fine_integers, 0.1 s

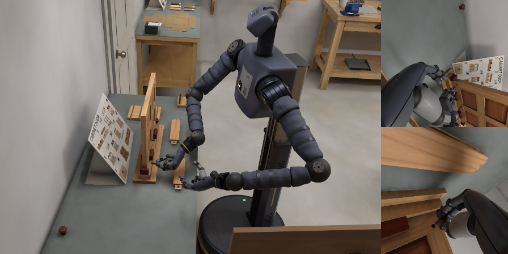R 527 46 89, 96 -25 -13, 9 70 -70, 0, tips 14 43 123, 24 58 126, 6 51 124, -10 43 56, -22 42 51. L 434 270 212, 33 -94 4, -65 -20 74, 67, tips 15 -6 124, 24 -88 126, 6 -88 126, -10 -40 66, -22 -39 59. Base. Camera 759 1440 1268, -22 -80 -56, -97 23 5
52668,4574,8937,-4663,16946,-7697,0,1436,4336,12341,2439,5780,12575,569,5079,12353,-1008,4316,5620,-2186,4216,5084,43378,26950,21216,15628,-3215,8532,6679,1513,-602,12426,2406,-8772,12558,596,-8789,12567,-971,-4020,6561,-2161,-3904,5906,0,0,0

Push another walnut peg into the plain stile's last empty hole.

52813,4528,8920,-4662,16942,-7702,0,1539,4909,12136,2277,5097,12368,586,5008,12288,-1019,4340,5613,-2148,4216,5075,43381,26966,21209,15627,-3217,8533,6688,1511,-589,12427,2409,-8774,12556,597,-8773,12565,-975,-4050,6555,-2104,-3888,5821,2,-4,-2
